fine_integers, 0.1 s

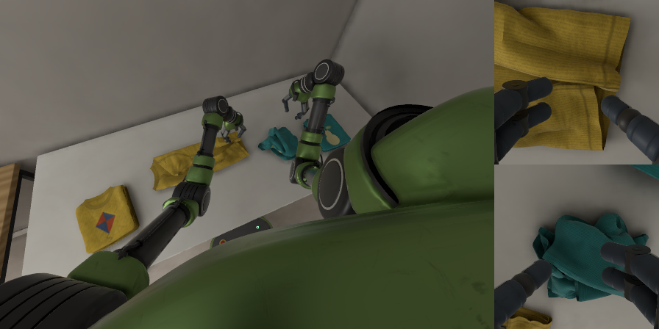R 514 -437 172, 0 1 -100, -86 -51 0, 40, tips 0 -29 145, 12 28 147, -12 28 147. L 561 -152 67, -1 7 -100, 1 -100 -7, 40, tips 0 29 145, 12 -28 147, -12 -28 146. Base. Camera 91 -27 764, 39 -17 -90, -39 -92 0
51413,-43743,17161,-27249,15517,74,4011,0,-2933,14522,1152,2772,14667,-1151,2804,14658,56068,-15204,6742,-30716,-228,95,4008,0,2920,14540,1151,-2790,14660,-1151,-2806,14627,0,0,0

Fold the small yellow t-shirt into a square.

51360,-44291,17261,-27259,15533,60,4003,0,-2940,14518,1151,2831,14659,-1151,2813,14652,56088,-16007,4503,-30763,-226,47,4039,0,2926,14536,1152,-2848,14653,-1152,-2817,14621,9,1,-1
